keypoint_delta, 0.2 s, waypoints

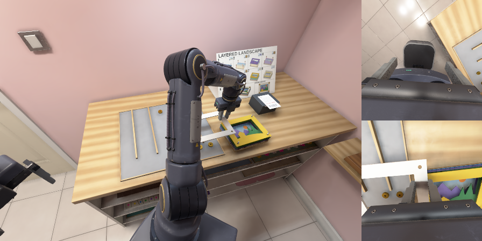R 218 586 555, -1 100 0, 96 1 28, 27. L -362 400 105, 0 100 0, 43 0 90, 110. Base. Head -64 48. Camera 692, 0 74 67, 100 0 0

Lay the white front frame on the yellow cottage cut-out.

R551500486525500508474500493 L500500500500501500500500500 B500500500 E501500
